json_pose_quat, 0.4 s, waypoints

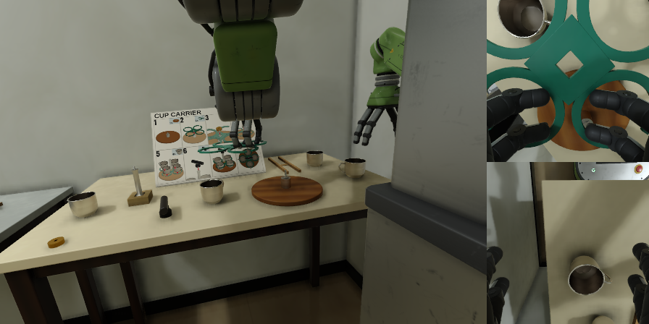R 366 -281 942, 0 0 -100, 0 100 0, 126, tips 18 -74 147, 18 74 147, -18 74 147, -18 -74 147. L 427 121 947, 0 0 -100, 85 -52 0, 34, tips 18 26 130, 18 -24 130, -18 -25 130, -18 25 130. Base. Camera -213 264 1080, 95 -18 -26, -21 -97 -8
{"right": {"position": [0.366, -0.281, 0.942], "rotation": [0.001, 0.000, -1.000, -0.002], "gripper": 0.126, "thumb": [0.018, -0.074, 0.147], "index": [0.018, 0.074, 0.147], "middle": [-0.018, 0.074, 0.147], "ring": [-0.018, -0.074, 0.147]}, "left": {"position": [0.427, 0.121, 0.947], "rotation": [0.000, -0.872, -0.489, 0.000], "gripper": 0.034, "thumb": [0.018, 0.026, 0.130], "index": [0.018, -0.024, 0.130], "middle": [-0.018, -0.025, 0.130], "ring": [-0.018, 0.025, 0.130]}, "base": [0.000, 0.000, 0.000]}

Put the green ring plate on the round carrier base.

{"right": {"position": [0.365, -0.278, 0.942], "rotation": [0.000, 0.000, -1.000, 0.000]}, "left": {"position": [0.427, 0.124, 0.947], "rotation": [0.001, -0.872, -0.489, -0.001], "gripper": 0.019, "thumb": [0.018, 0.025, 0.130], "index": [0.018, -0.021, 0.129], "middle": [-0.018, -0.021, 0.128], "ring": [-0.018, 0.021, 0.129]}, "base": [0.000, -0.012, 0.008]}
